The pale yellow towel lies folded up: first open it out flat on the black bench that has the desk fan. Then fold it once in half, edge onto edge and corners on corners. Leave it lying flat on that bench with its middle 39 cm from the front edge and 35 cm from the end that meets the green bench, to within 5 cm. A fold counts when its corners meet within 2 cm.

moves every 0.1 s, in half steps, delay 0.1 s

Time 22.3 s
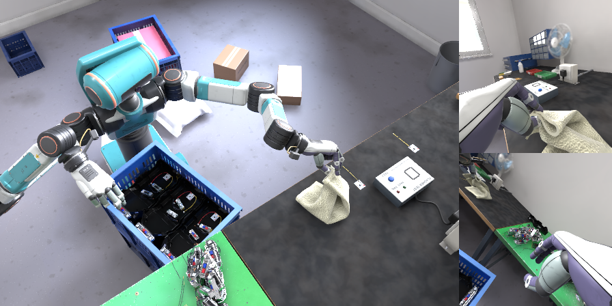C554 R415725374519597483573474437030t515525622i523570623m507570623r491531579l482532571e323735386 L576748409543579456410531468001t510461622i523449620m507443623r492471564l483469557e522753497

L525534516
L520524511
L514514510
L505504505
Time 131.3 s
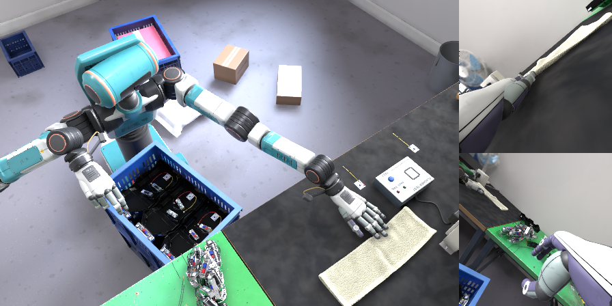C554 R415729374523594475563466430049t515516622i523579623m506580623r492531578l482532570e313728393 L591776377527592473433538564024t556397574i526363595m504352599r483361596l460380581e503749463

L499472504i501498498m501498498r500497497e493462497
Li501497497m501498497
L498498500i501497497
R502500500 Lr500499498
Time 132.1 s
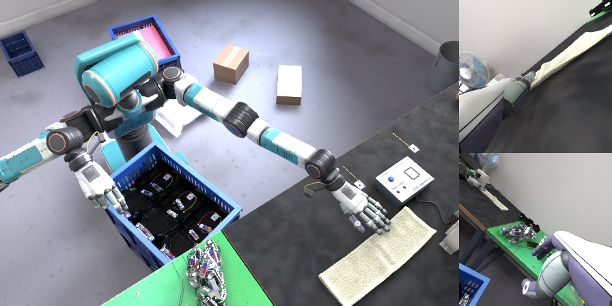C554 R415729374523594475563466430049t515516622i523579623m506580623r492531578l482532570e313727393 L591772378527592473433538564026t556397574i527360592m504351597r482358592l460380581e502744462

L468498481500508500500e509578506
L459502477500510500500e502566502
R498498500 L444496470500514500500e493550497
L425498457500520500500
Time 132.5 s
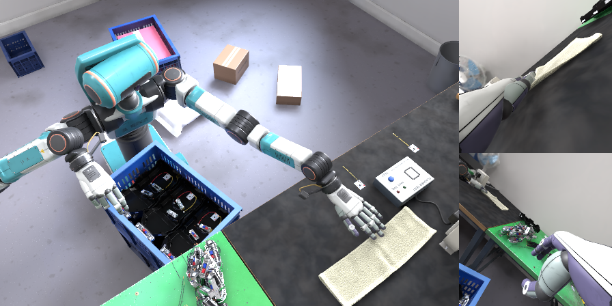C554 R415729374523594475563466430049t515516622i523579623m506580623r492531578l482532570e313728393 L583772374526592472437538568026t556397574i527360592m504351597r482358592l460380581e503758462

L418504452500522500500
L418504454500520500500
L443510468500514500500
L473522485
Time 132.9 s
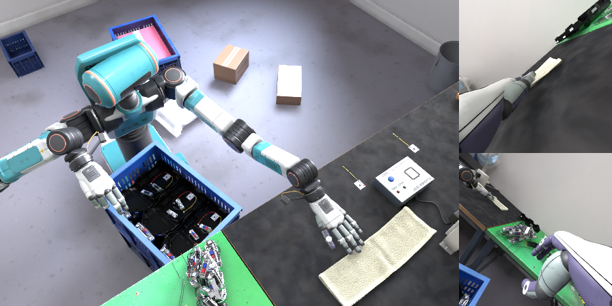C554 R415729374523594475563466430049t515516622i523579623m506580623r492531578l482532570e313728393 L566773363521592468448538577026t556397574i527360592m504351597r482358592l460380581e499767460

L493530495500502500500
L500532500
L501522494
L499512486500496500500
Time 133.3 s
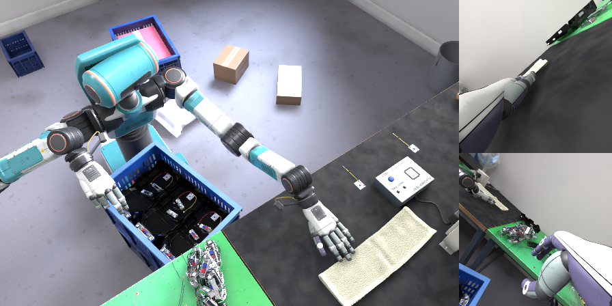C554 R415729375523594475563466430049t515516622i523579623m506580623r492531578l482532570e313728393 L564779362521592468450539577027t556397574i527360592m504350596r482356590l460380581e499770460

L498510478m500501502
L500506476502496502500r500502502
L500504478502496502500
L500506478502496502500m501503504r501503503
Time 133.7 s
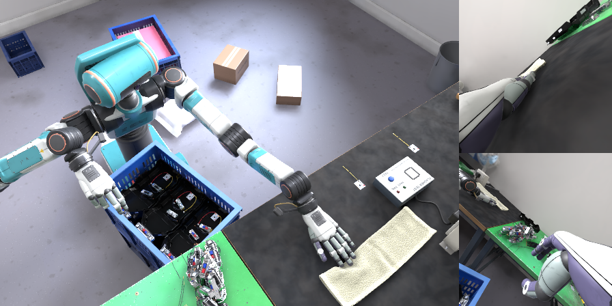C554 R415729374523594475563466430049t515516622i523579623m506580623r492531578l482532570e313728393 L564780358523592468448539575028t556397574i526359592m504349595r482357591l460380581e496764456

L498506476502496502500r501503504
L498506480502496502500i501501501
L496504491m502503504r500503504e482432479
L496502499504498501500i501501501e488460492
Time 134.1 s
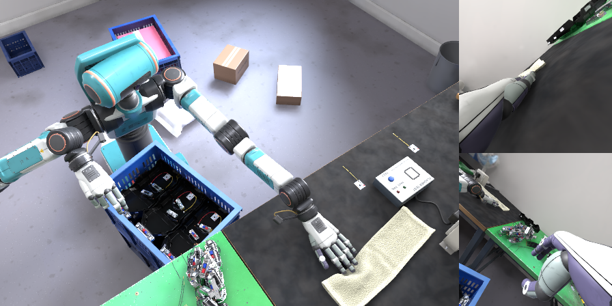C554 R415729374523594475563466430049t515516622i523579623m506580623r492531578l482532570e313728393 L565779353524592468445540574027t556397574i527360592m504349596r483358592l460380581e492751452

L496490501m502503504r500503503
L497474505e504486499
L495464505e500474498
L497464505m500500499r500499499e498476500
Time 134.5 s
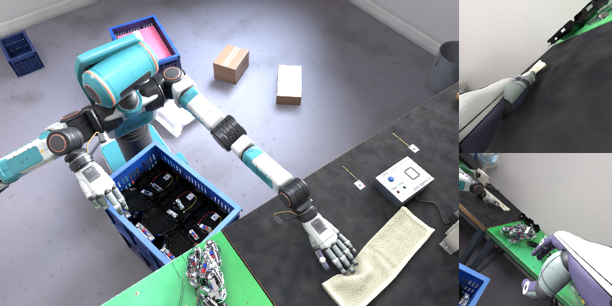C554 R415730374523594475563466430049t515516622i523579623m506580623r492531578l482532570e313728393 L564776353524592470445539574025t556397574i527360593m506352599r482361595l460380581e491746451

L496474503i499500500m499499498r500498498e504494499
Lm499498497r500498498e506502501
hold
hold
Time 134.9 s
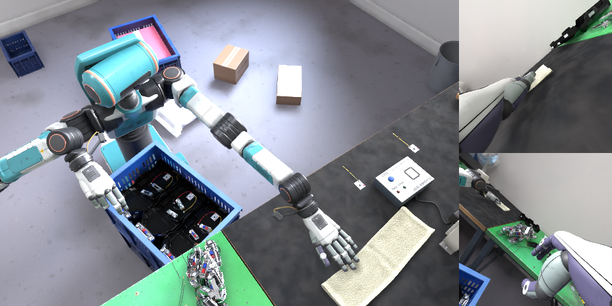C554 R415729374523594475563466430049t515516622i523579623m506580623r492531578l482532570e313727393 L564772353524592470445538574026t556397574i527360593m505351598r482359593l460380581e492745452

hold
R498498502
L500498500
L502500502
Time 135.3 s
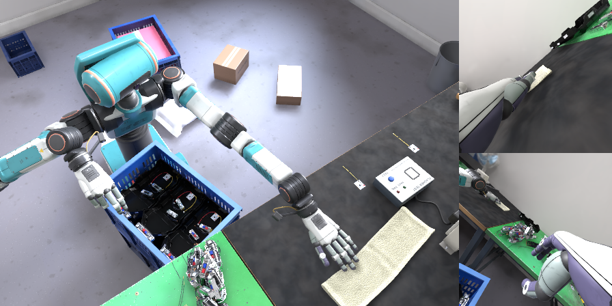C554 R414729375523594475563466430049t515516622i523579623m506580623r492531578l482532570e313727393 L563772353523592470445538574026t556397574i526360593m505350597r482359593l460380581e492746452

L505498505
L525498524500496502500e521528516
L543500545500492502500e538552532
L560502562500488500500e542548541
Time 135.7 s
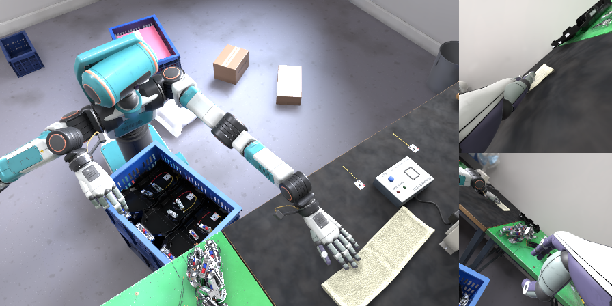C554 R415730374523594475563466430049t515516622i523579623m506580623r492531578l482532570e313728393 L567772357524593470443538573026t556397574i526360593m505350597r482359593l460380581e496751455

L561498568498486500500
L551508558498488500500
L540520541500492500500
L520524521
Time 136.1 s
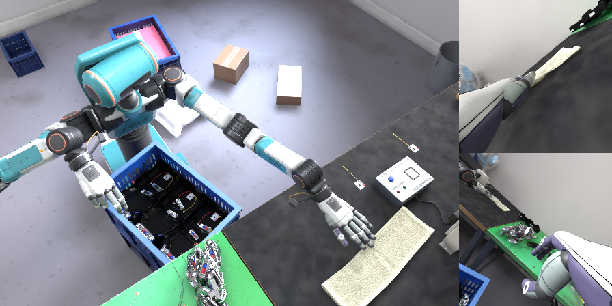C554 R415729374523594475563466430049t515516622i523579623m506580623r492531578l482532570e313728393 L580774370526592472436538567026t556397574i526360593m505350597r482359593l460380581e503758463

L505526507
L502526500500498500500
L506520501
L511514502i501501501
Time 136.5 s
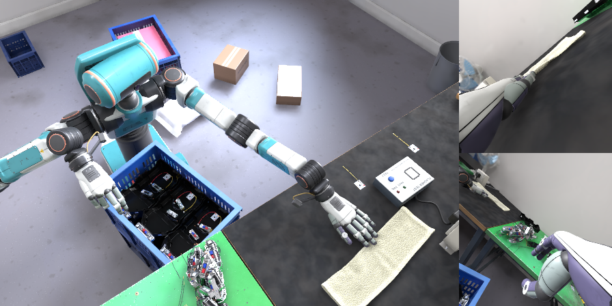C554 R415729374523594475563466430049t515516622i523579623m506580623r492531578l482532570e313728393 L582779371527592472435539566027t556397574i526359591m505350596r483359593l460380581e503760463

L514508501502498502500i501501502
L516506501502496502500m499502503
L513506504502496502500i500502503e482434477
R500498500 L505506505m498503504r499501501e488458488
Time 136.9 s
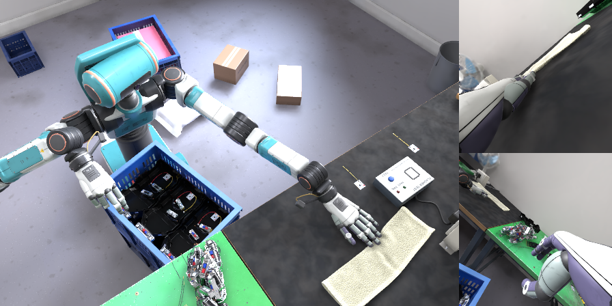C554 R415729375523594475563466430049t515516622i523579623m506580623r492531578l482532570e313728393 L586780372528592472435539564028t556397574i527358591m506349595r483358592l460380581e501750460

R500498500 L501506504e493482497
Li500502502m497503504
L499506504r499500501
L499504506503498504500i500502502m497503504
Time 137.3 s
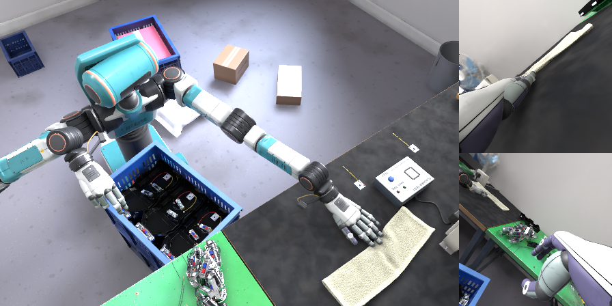C554 R415729374523594475563466430049t515516622i523579623m506580623r492531578l482532570e313728393 L586779371528592472434540564027t556397574i527359591m505349596r483358592l460380581e500748459

L499494506m497502503r499501501e500496502
L501476508i500503503e503498508
L499466508i500502502e503490506
L497462505i499500500m500500499r500499499e499482504
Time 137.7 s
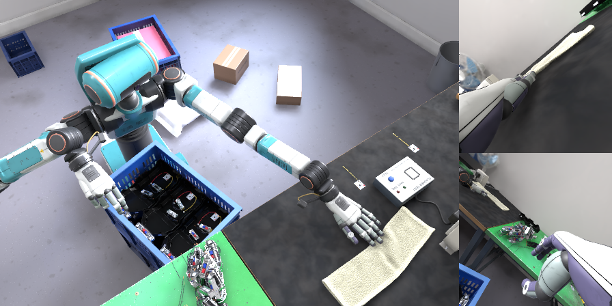C554 R415729374523594475563466430049t515516622i523579623m506580623r492531578l482532570e313728392 L587777372528592473434538564025t556397574i527361594m503351598r482359594l460380581e501747460

L497470505m502498498e498484500
Li500498498m502498497
hold
L500498500
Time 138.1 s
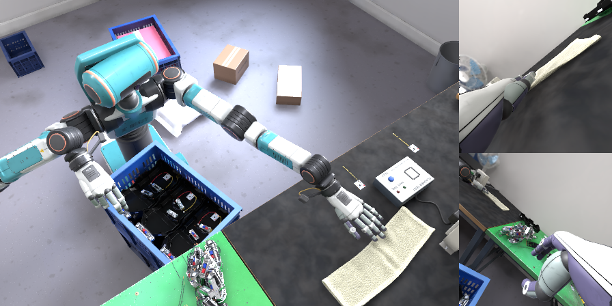C554 R415729374523594475563466430049t515516622i523579623m506580623r492531578l482532570e313728393 L586772373527593473433538564027t556397574i527360592m504349596r482358592l460380581e500745460

hold
hold
hold
hold
hold
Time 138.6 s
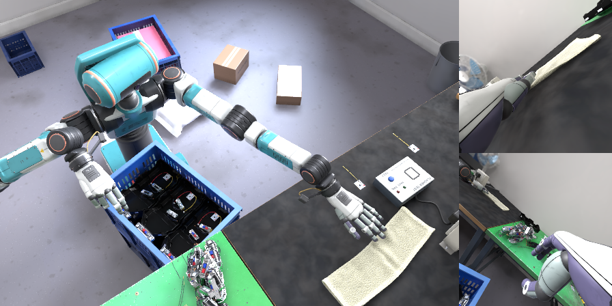C554 R415729374523594475563466430049t515516622i523579623m506580623r492531578l482532570e313728393 L586772373527592473433538564027t556397574i527360592m504349596r482358592l460380581e500745460

hold
hold
R498498500 L474496482500508500500e497544496
R500500500 L447498465500518500500e497574492
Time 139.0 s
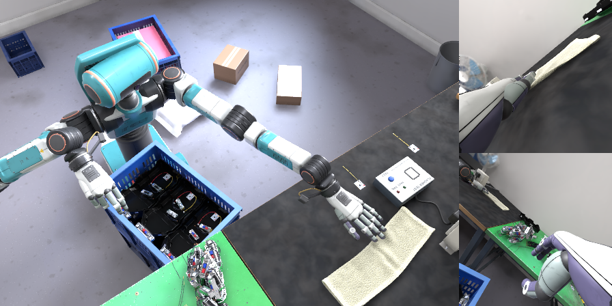C554 R414729375523594474563466430049t515516622i523579623m506580623r492531578l482532570e313728393 L585771372527592473434538565027t556397574i527360592m504349596r482358592l460380581e500748459

R502502500 L433506457500524500500
R502498502 L422498451500528498500
L422502449500528500500
L435510457500524500500
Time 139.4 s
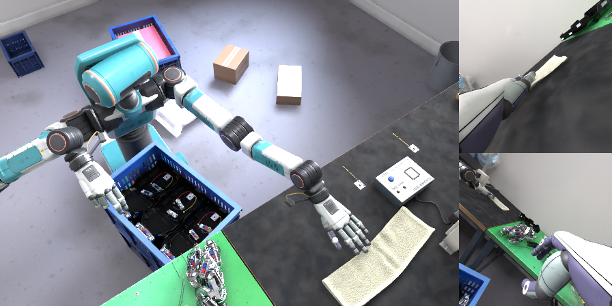C554 R415729374523594475563466430049t515516622i523579623m506580623r492531578l482532570e313728393 L569772361522592468448539576027t556397574i527360592m504349596r482358592l460380581e497759456

L461518477500514500500
L486528492
L497530496498500502500
L499526496498498502500
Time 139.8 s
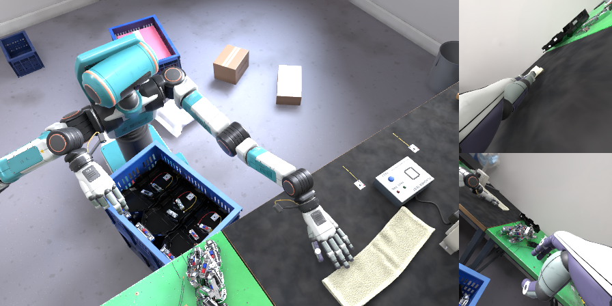C554 R415730374523594475563466430049t515516622i523579623m506580623r492531578l482532570e313728393 L562777357519592467455538581027t556397574i527360592m504349596r482358592l460380581e495763455

L500514490500494500500
L499506486500490500500
L499504484500490502500m500501501
L501504484502490502500m500502502r501501501
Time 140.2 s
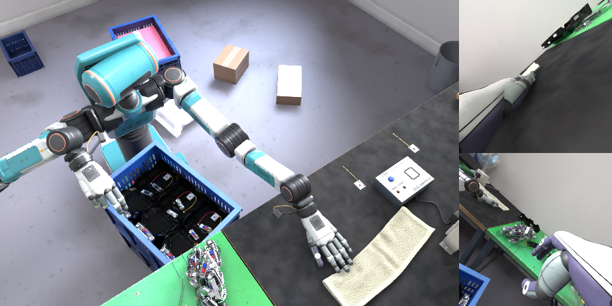C554 R415729374523594475563466430049t515516622i523579623m506580623r492531578l482532570e313728393 L562780354521592467450539577028t556397574i527359592m504348594r482357591l460380581e494760453

L499502484502488500500i500501501m500503503r501502502
L496502487502490500500m500504504
L497500492502494502500m500504504
L496496499r500502502
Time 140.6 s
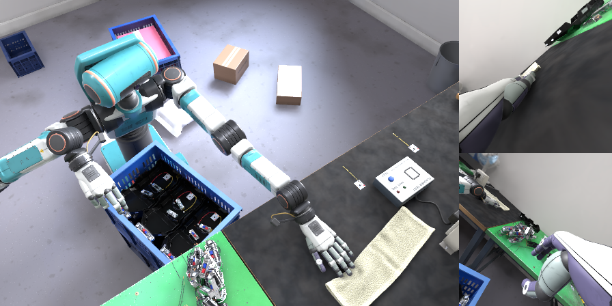C554 R415729374523594475563466430049t515516622i523579623m506580623r492531578l482532570e313728393 L562779351524592468445540573027t556397574i527360592m504349595r482358592l460380581e491750450

L496482501m500503504
L497468505m501503505e500488500
L497460505e502490502
L498466502500500500500m500499499r500499499e498482500
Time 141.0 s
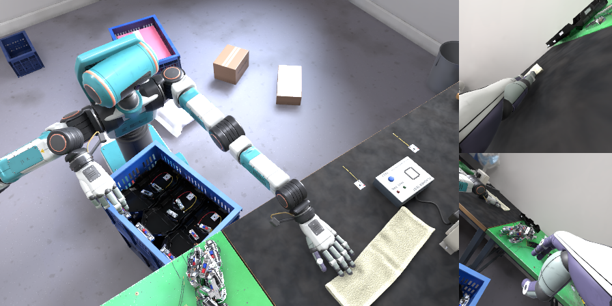C554 R415729375523594475563466430049t515516622i523579623m506580623r492531578l482532570e313728393 L562775351523592469444538574025t556397574i527360592m504353600r482360594l460380581e490747450

L498478500m500498497e496476499
hold
hold
Lm500499499
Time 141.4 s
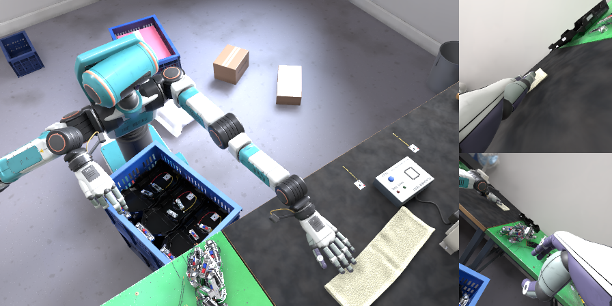C554 R415729374523594475563466430049t515516622i523579623m506580623r492531578l482532570e313728393 L561772351523592469444539574026t556397574i527360592m504351598r482359593l460380581e490744450

R500498502 Le502512502
L503498504e505520503
hold
hold
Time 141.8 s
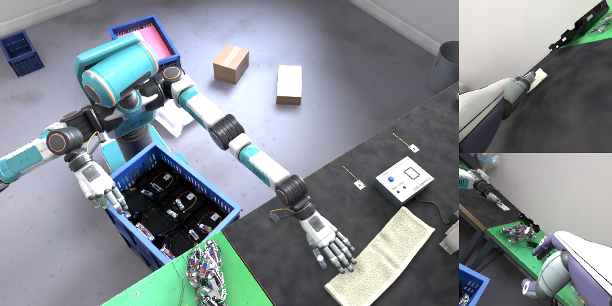C554 R415730374523594475563466430049t515516622i523579623m506580623r492531578l482532570e313728393 L562772351523592469444539573026t556397574i527360592m504350597r482359592l460380581e491747450

L520496519498494500500
L544500541498488498500
L563508556496484499500
L568506563494482499500
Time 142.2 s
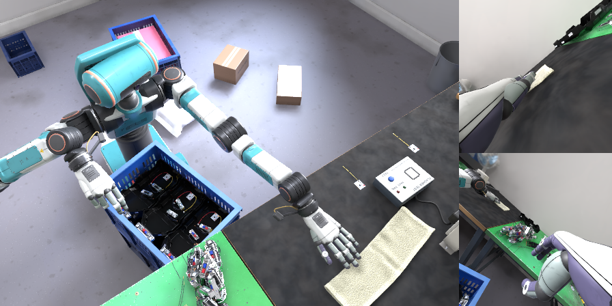C554 R415729374523594475563466430049t515516622i523579623m506580623r492531578l482532570e313728393 L568772357525592470440540569026t556397574i527360592m504350597r482359592l460380581e495756454

L571504568494482499500
L571506564496482499500
L556510551498486498500
L537516536498490498500
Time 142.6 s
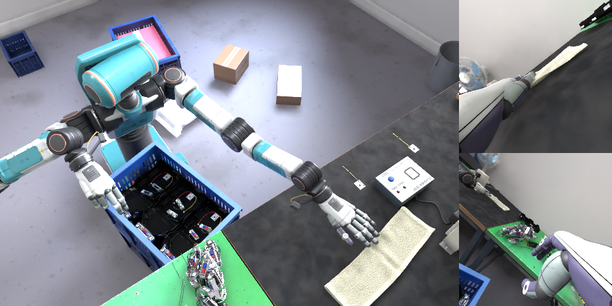C554 R415729374523594475563466430049t515516622i523579623m506580623r492531578l482532570e313728393 L584774371530590470431543559026t556397574i527360592m504350597r482359592l460380581e501760460

L518524519
L507530507
L507526503
L508516501
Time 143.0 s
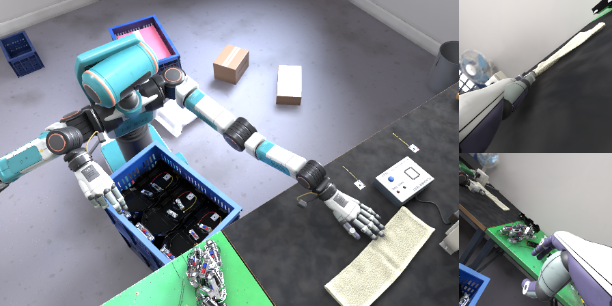C554 R415729374523594475563466430049t515516622i523579623m506580623r492531578l482532570e313728393 L588779374532590470430544556026t556397574i527360592m505350597r482358591l460380581e502764462

L510512498
L512506498r500501502
L512504500m499502502
L509504502m499502503r500502503
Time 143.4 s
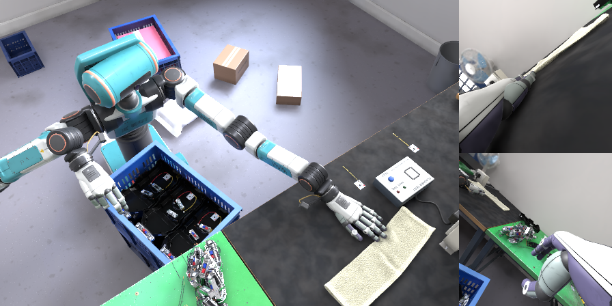C554 R415729374523594475563466430049t515516622i523579623m506580623r492531578l482532570e313728392 L590781374533589469430545556027t556397574i527360592m505349595r482357591l460380581e501756461

L505504505m498503503
L506504509i499500501m498503503
L506502513m498503504
L509504515m498503504r499502502
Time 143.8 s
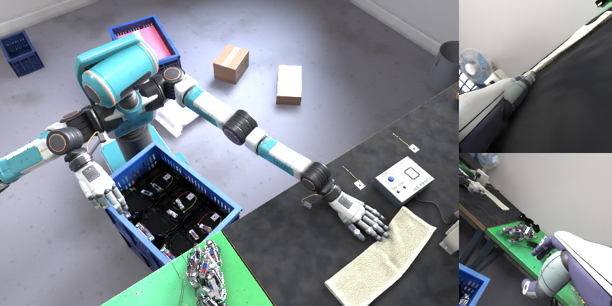C554 R415729374523594475563466430049t515516622i523579623m506580623r492531578l482532570e313728393 L592781375533589469431545557027t556397574i527359592m505349595r483358592l460380581e502752461

L509504515
L509504515r499501501
L506502511m497504504r499502501e503488504
L504496509r499501501e502486502
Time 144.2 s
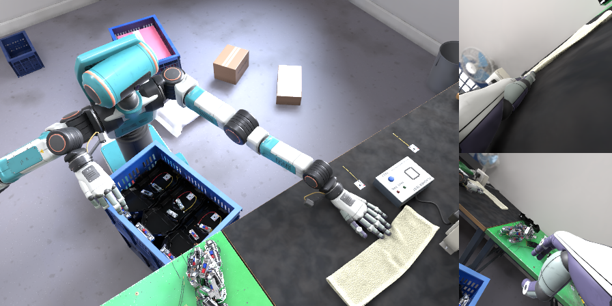C554 R415730374523594475563466430049t515516622i523579623m506580623r492531578l482532570e314728392 L594781377533589469431545557027t556397574i527359592m506349595r482359593l460380581e503752462

L501482508r500500499e503496504
R500500500 L499470504m498503504r500499499e500476500
R498498500 L496464501e495466497
L494466499m500499499e497476494
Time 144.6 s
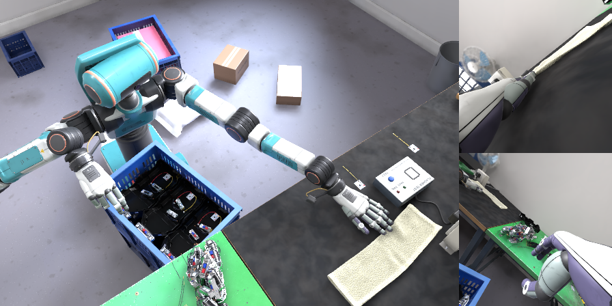C554 R415729374523594475563466430049t515516622i523579623m506580623r492531578l482532570e313728393 L595776378532590470430544557025t556397574i526360592m503353600r482359593l460380581e503748462

L498484498m501498497
hold
L500496502m501498498e502512502
L501498504m501499499e505524505
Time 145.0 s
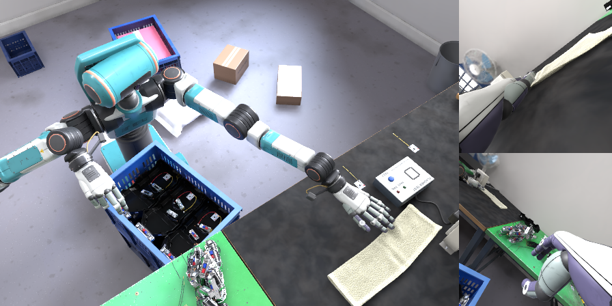C554 R415729374523594475563466430049t515516622i523579623m506580623r492531578l482532570e313728393 L594773378532590470430544556026t556397574i526360592m504351598r482359593l460380581e503747462

Le505514503
hold
R500500500 L500498500
Le500500500
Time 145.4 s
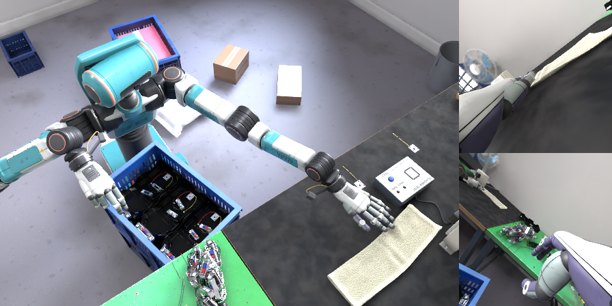C554 R415729374523594475563466430049t515516622i523579623m506580623r492531578l482532570e313728393 L594773378532590470430544556026t556397574i526360592m504350597r482359593l460380581e503748462

hold
hold
hold
hold
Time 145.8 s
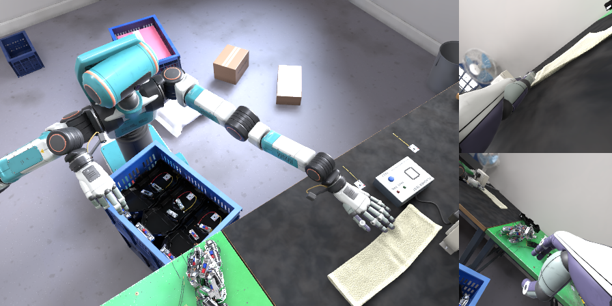C554 R415729374523594475563466430049t515516622i523579623m506580623r492531578l482532570e313728392 L594773378532590470430544556026t556397574i526360592m504350597r482359593l460380581e503749463

L476498482500508500500
L451498464500518500500
L431500454500524500500
R498498502 L422496449498528500500
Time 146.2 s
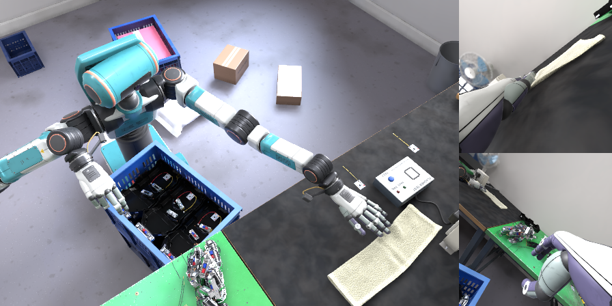C554 R415730374523594475563466430049t515516622i523579623m506580623r492531578l482532570e313728393 L587773373529590467435543563026t556397574i526360592m504350597r482359593l460380581e502759462

L426504449498528500500
L442510460500522500500
L468520479500512500500
L489528494
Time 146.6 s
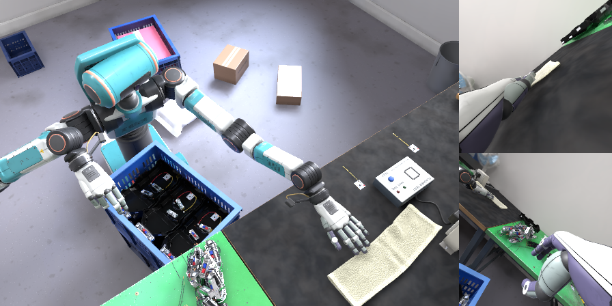C554 R415729374523594475563466430049t515516622i523579623m506580623r492531578l482532570e313728393 L572775362523590462448544573026t556397574i526360592m504350597r482359593l460380581e500765460

L500530498
R500498502 L499520496500498502500
L499512492500496502500r501500501
R498500500 L497508486500496500500
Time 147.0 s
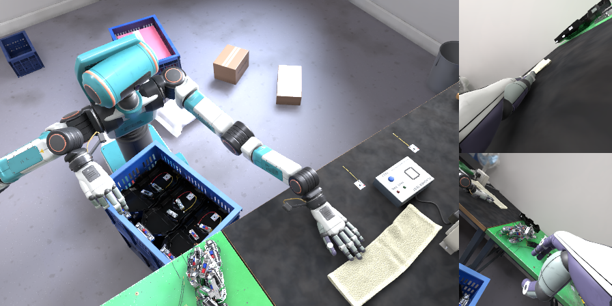C554 R415729375523594475563466430049t515516622i523579623m506580623r492531578l482532570e314728392 L572780362523590462447544573027t556397574i526360592m504350596r482357590l460380581e499766459

R498500498 L497504484500494500500
L499502482502494502500i501500500r500503503
L499502484502496502500m501501502r500503503
L498500488502496502500i501500499
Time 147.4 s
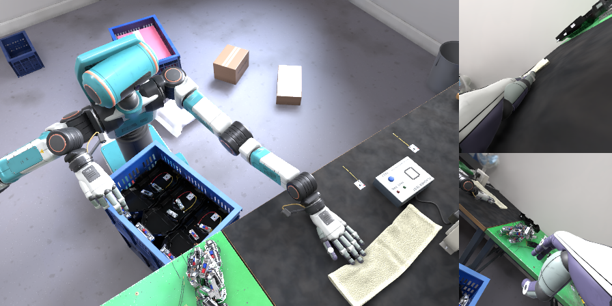C554 R415729374523594475563466430049t515516622i523579623m506580623r492531578l482532570e314728392 L572780358524589463444545570027t556397574i526360592m504349595r483358592l460380581e497760456

L497504486502494502500i501500499m500502503r500502503
R498500500 L491504485i501500499e481438483
L486502488m500503503r501503503e484464489
L486504490502500502500r501503503e489490494
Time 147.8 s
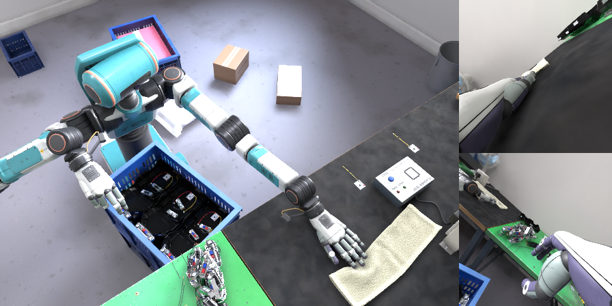C554 R415730374523594475563466430049t515516622i523579623m506580623r492531578l482532570e313728392 L571780355525589463442545568027t556397574i527359591m503349596r481358592l460380581e494749453

R500498500 L486502492e491498498
L486504492i500501501e491502498
L489502494m502502503r502502503e496508501
L494500499e502512502
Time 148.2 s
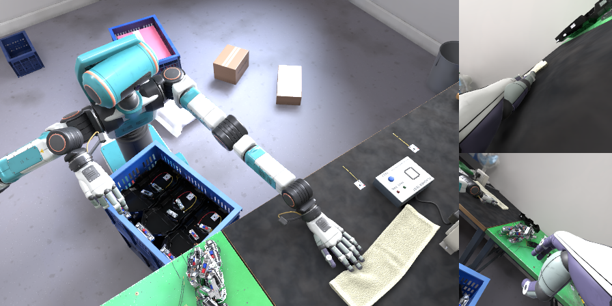C554 R415729374523594475563466430049t515516622i523579623m506580623r492531578l482532570e313728392 L569780353526589464442545568027t556397574i527360591m504350596r481359592l460380581e492749452

L496486501
L498470502i500500501r502503503
L498462502
R500498502 L499466504500500500500m500499499r500499499
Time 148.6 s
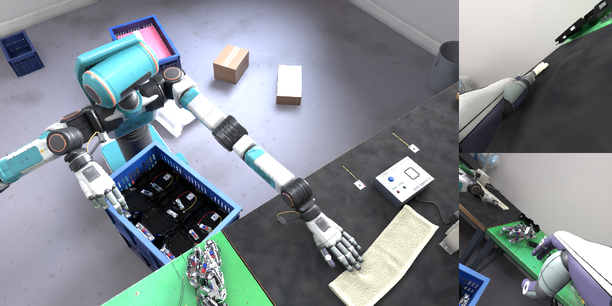C554 R415730374523594475563466430049t515516622i523579623m506580623r492531578l482532570e313728392 L568776353525590464442544568026t556397574i527360592m505352599r483361595l460380581e493748452

L498480502m499499498r499498497
Lm499499498
Lr499499499e498494500
hold
